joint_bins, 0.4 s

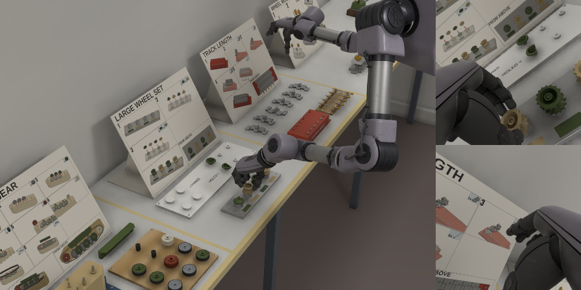R joints 41 -13 46 -32 -33 25, 760 -148 239, 34 -5 -94, 94 -6 34, 96, tips 15 -12 123, 26 105 124, 5 106 125, -16 106 122, -40 102 103. L joints -31 22 102 -5 -36 39, 307 416 55, 4 1 -100, -95 -32 -4, 27, tips 15 -27 124, 22 -69 125, 5 -69 125, -12 -43 56, -28 -40 51. Torso joints 619. Base. Camera -899 1566 1274, 64 -54 -54, -64 -77 1

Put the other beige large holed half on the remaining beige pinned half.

128 128 128 128 128 128 255 128 128 128 128 128 128 128 128 128 128 128 128 128 128 128 129 127 126 128 129 127 32 128 128 128 128 128 128 128 128 128 128 128 128 128 128 128 128 128 128 128
